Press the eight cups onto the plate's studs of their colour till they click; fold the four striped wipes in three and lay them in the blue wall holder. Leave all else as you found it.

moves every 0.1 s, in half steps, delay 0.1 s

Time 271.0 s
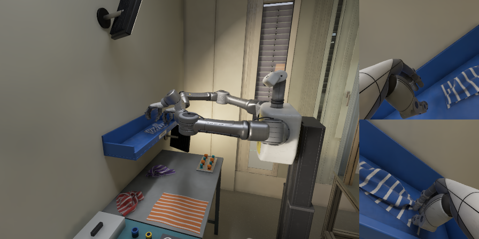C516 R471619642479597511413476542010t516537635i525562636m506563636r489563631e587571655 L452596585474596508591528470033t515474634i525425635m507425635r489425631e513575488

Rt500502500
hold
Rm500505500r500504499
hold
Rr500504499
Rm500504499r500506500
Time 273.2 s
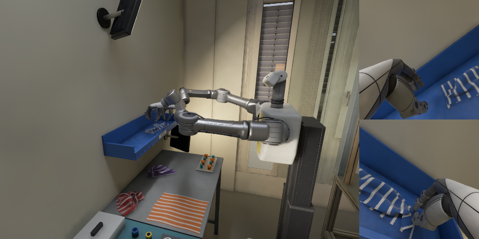C516 R471611643478597511413476542017t516538635i525563636m506580635r489580631e588567655 L452596585474596508591528470033t515474634i525425635m507425635r489425631e513575488

hold
R504482494499498498500t499496500i500505500m500494500r500494500 L510496492499500498500t500501500i500499500m500499500r500498500
R507466489498494494500t499492500i500508500m500491500r500491500 L521494487499500496500t499504500i500495500m500495500r500495500
R513448483497490491500t498490499i500510500m500496500r500496500 L532492481497500492500t499505500r500495500
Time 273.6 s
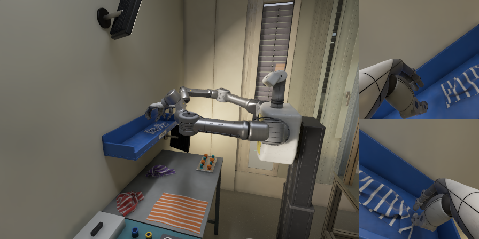C516 R471609642479597510412476542018t516536635i525565636m506577635r489577631e588567655 L453596585475596508592527470034t514474634i525424635m507424635r489424631e513575488

R521440474495488491500t498489499i500511500m500503500r500503500 L539492477497500491500
R531442467496490493500t498490500i500510500m500508500r500508500 L540490476496500489500
R540456461497490492500t499493500m500506500r500506500 L539490477496500489500
R542468461498492494500 L535492480497500491500
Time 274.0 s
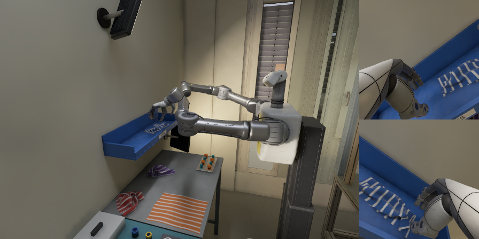C516 R476598637484598506408482535039t514523634i525579636m506579635r489579631e590562655 L460595581481598506593520470042t514479634i525420635m507420635r489419631e512574485

R539474464498492494500 L532494483497500492500
R530482471 L525494485497500492500
R520488479499496498500 L517496488
R511492488
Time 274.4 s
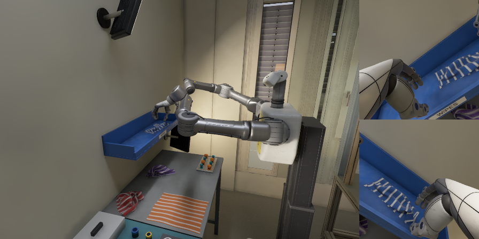C516 R483594631486599505406485531043t514521634i525580636m506580635r488581631e593559656 L466594578486599505594515469043t514479634i525420635m507420635r489419631e512573482

L504498494499500498500
R503498495
hold
R504498492t500503500i500498500m500498500r500498500 L504498494t500498500i500502500m500502500r500501500
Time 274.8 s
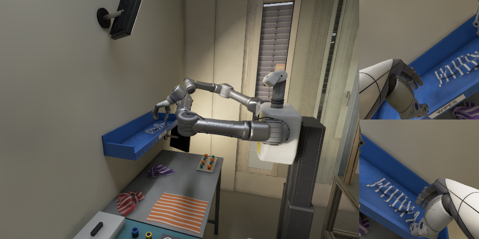C516 R484594630486599505406486531043t514521634i525580636m506580635r488581631e594558657 L467594578487599504594514469043t514479634i525420635m507420635r489419631e511573482

R514502479500498500500m500499500r500496500 L514502479500502500500i500501500m499500500r500503500e497500478
R528506459500494500500t501510498i499495499m500497499 L526508458500504500500t500493500i500503500m500502500
R542510436500490500500t500502500i500498500m500497500 L541512434500508500500t500499500i500501500r500501500
R551512418499488498500t500506499i499496499m500498499 L551514420500512500500t500499500i500501500m500501500r500501500
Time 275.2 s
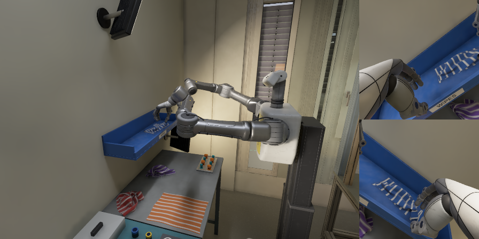C516 R487595625486599504405485528033t515528633i525576635m506578635r489577631e595558657 L470595573487599504593514467037t514475634i525422635m506421635r489422631e511573477

R557516412499488498500t499497501i500500501m500500501 L555516412500512500500t500492498i500506499m500503499
R557518412499488498500i500501500m500500501 L555518412499512498500t500500501i500501500m500501500
R553522413499486498500 L554522415499514498500t500497500i500502500m500501500
R549528414499486498500m500499500 L552528415499514496500t499504501i500498501e513518405
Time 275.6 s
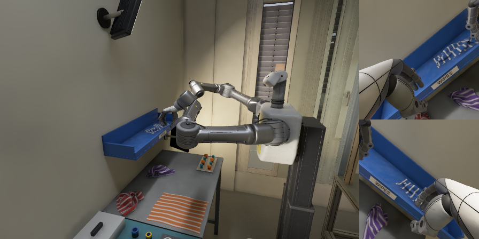C516 R498599607486599503403485520034t515526634i525576635m506577636r489577631e597558658 L481599555486599506590515459032t515472634i525425635m506423635r489423631e510578458

R546536415499486496500 L546536415497514497500
R541544415499486496500 L540542417497514497500
R534552417499486496500 L534552419497514497500
R528558419499486496500 L529560421499514496500
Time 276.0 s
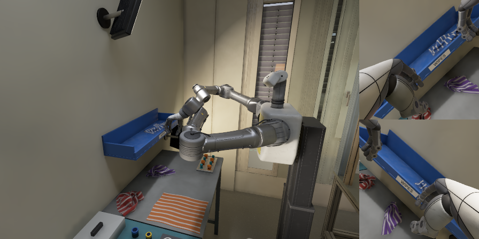C516 R507607590487599501401487510035t514525634i525577635m506577636r489577631e594559657 L490607539488599507586514450034t514474634i525424636m506423635r489423631e514582438

R525560422499486496500 L525562422499514496500
R525562422501486496500 L525564424497514497500
R525564424501486497500 L525564424497514497500
R523564425499486498500 L524564427497514497500
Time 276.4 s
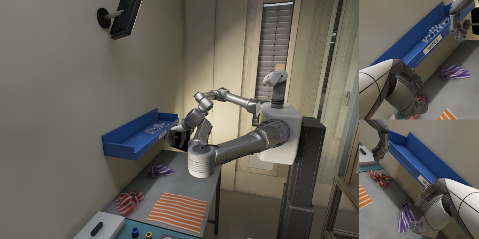C516 R512620574489599500401489500035t514525634i525577635m506577636r489577631e585565652 L496620523490599506580512442035t514475634i525424636m506423635r489423631e522589419

R523562425499486498500 L524564427497514497500
R525562424501486496500 L524564427497514497500e562498420
R523562425501486497500 L524564427499514496500
R523562425499486498500 L524564427499514496500
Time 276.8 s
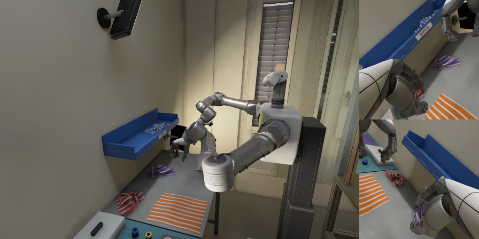C516 R517633558492600500401492490035t514525634i525577635m506577636r489577631e575573645 L500633507492600505574509434035t514475634i525424636m506423635r489423631e535591401

R525564424499484498500 L524566427497514497500
R525564424499484498500 L525564429497514499500
R524564427499486498500 L525564429499514498500
R524562427499486496500 L525562429499512496500
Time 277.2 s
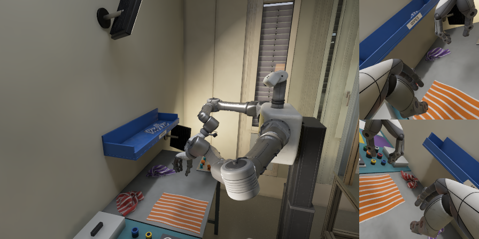C516 R521647542493600499402493479035t514525634i525577635m506576636r489577631e566582634 L505647492494600505567508426035t514475634i525424636m506423635r489423631e549589388

R524562427499486498500 L525562429497512497500
R524562427499486498500 L525564429497514499500
R523562431499488498500 L524564433497514499500
R523562436499488498500 L523564437497512497500
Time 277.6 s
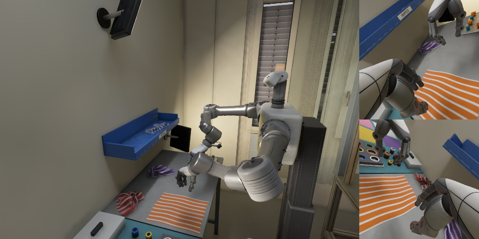C516 R526660526496600499405496470035t514525634i525577635m506576636r489577631e559592622 L510661477496600504560506420035t514475634i525424636m506423635r489423631e561583380

R522562444499488498500 L525564448497510497500
R523564454499490498500 L522564457497510499500
R520562464499492498500 L520564466497508499500
R520562470499492498500 L520564472499508498500
